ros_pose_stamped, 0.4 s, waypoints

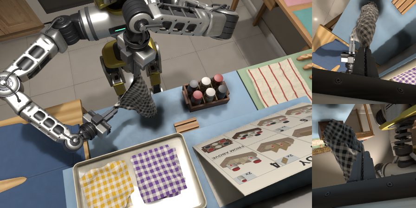R 357 -136 1051, -55 74 -38, -82 -57 6, 2. L 348 -6 1289, 5 -17 -98, 89 46 -3, 2. Base. Camera 713 -22 1849, -38 7 -92, 28 96 -4
right_pose: {position: {x: 0.3574, y: -0.1363, z: 1.0511}, orientation: {x: -0.730, y: 0.399, z: 0.502, w: 0.235}}
right_gripper: {position: 0.0020}
left_pose: {position: {x: 0.3483, y: -0.0064, z: 1.2892}, orientation: {x: 0.518, y: 0.851, z: -0.058, w: 0.066}}
left_gripper: {position: 0.0018}
base: {forward: 0.0000, left: 0.0000, turn_left: 0.000}

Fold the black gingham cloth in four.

right_pose: {position: {x: 0.3519, y: -0.1568, z: 1.0719}, orientation: {x: -0.749, y: 0.460, z: 0.420, w: 0.223}}
right_gripper: {position: 0.0001}
left_pose: {position: {x: 0.3438, y: 0.0059, z: 1.2817}, orientation: {x: 0.520, y: 0.851, z: -0.038, w: 0.069}}
left_gripper: {position: 0.0023}
base: {forward: -0.0006, left: -0.0001, turn_left: 0.000}
